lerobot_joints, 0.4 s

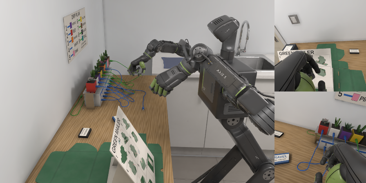R joints 70 86 -52 127 79 -66 68, 434 -298 196, 12 41 -90, 96 -27 0, 9, tips 17 30 106, 18 64 108, 7 44 74, -10 40 66, -21 39 60. L joints 135 74 -91 123 97 -83 76, 392 247 337, 11 -41 -90, -96 -27 0, 9, tips 17 -30 107, 18 -64 108, 6 -43 74, -10 -40 66, -21 -39 60. Torso joints 432. Base. Camera 587 1163 764, -10 -91 -41, -99 11 -1
{"right_j1.pos": 69.6, "right_j2.pos": 85.9, "right_j3.pos": -52.3, "right_j4.pos": 126.6, "right_j5.pos": 78.5, "right_j6.pos": -65.6, "right_j7.pos": 67.8, "right_grip.pos": 10, "right_thumb_x.pos": 17.4, "right_thumb_y.pos": 29.6, "right_thumb_z.pos": 106.2, "right_index_x.pos": 17.6, "right_index_y.pos": 64.2, "right_index_z.pos": 107.8, "right_middle_x.pos": 6.6, "right_middle_y.pos": 43.9, "right_middle_z.pos": 73.9, "right_ring_x.pos": -9.6, "right_ring_y.pos": 40.5, "right_ring_z.pos": 65.7, "right_little_x.pos": -21.4, "right_little_y.pos": 38.7, "right_little_z.pos": 59.9, "left_j1.pos": 134.7, "left_j2.pos": 74.4, "left_j3.pos": -90.8, "left_j4.pos": 123.3, "left_j5.pos": 97.2, "left_j6.pos": -83.2, "left_j7.pos": 76.2, "left_grip.pos": 9, "left_thumb_x.pos": 17.3, "left_thumb_y.pos": -30.1, "left_thumb_z.pos": 106.6, "left_index_x.pos": 17.5, "left_index_y.pos": -64.4, "left_index_z.pos": 107.8, "left_middle_x.pos": 6.5, "left_middle_y.pos": -43.4, "left_middle_z.pos": 74.0, "left_ring_x.pos": -9.9, "left_ring_y.pos": -39.9, "left_ring_z.pos": 65.9, "left_little_x.pos": -21.1, "left_little_y.pos": -38.7, "left_little_z.pos": 59.8, "t1.pos": 432.1, "forward.pos": 0.0, "left.pos": 0.0, "turn_left.pos": 0.0}

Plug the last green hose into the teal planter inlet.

{"right_j1.pos": 69.5, "right_j2.pos": 86.1, "right_j3.pos": -52.4, "right_j4.pos": 126.5, "right_j5.pos": 78.6, "right_j6.pos": -65.3, "right_j7.pos": 67.6, "right_grip.pos": 10, "right_thumb_x.pos": 17.4, "right_thumb_y.pos": 29.5, "right_thumb_z.pos": 106.2, "right_index_x.pos": 17.6, "right_index_y.pos": 64.0, "right_index_z.pos": 108.2, "right_middle_x.pos": 6.6, "right_middle_y.pos": 43.9, "right_middle_z.pos": 74.1, "right_ring_x.pos": -9.7, "right_ring_y.pos": 40.5, "right_ring_z.pos": 65.5, "right_little_x.pos": -21.2, "right_little_y.pos": 38.6, "right_little_z.pos": 59.9, "left_j1.pos": 134.7, "left_j2.pos": 74.2, "left_j3.pos": -90.8, "left_j4.pos": 123.3, "left_j5.pos": 97.2, "left_j6.pos": -83.2, "left_j7.pos": 76.4, "left_grip.pos": 9, "left_thumb_x.pos": 16.9, "left_thumb_y.pos": -29.8, "left_thumb_z.pos": 106.9, "left_index_x.pos": 17.7, "left_index_y.pos": -64.4, "left_index_z.pos": 108.1, "left_middle_x.pos": 5.7, "left_middle_y.pos": -43.1, "left_middle_z.pos": 74.0, "left_ring_x.pos": -9.9, "left_ring_y.pos": -39.9, "left_ring_z.pos": 65.8, "left_little_x.pos": -20.9, "left_little_y.pos": -38.6, "left_little_z.pos": 59.9, "t1.pos": 432.1, "forward.pos": 0.6, "left.pos": -3.3, "turn_left.pos": -0.8}
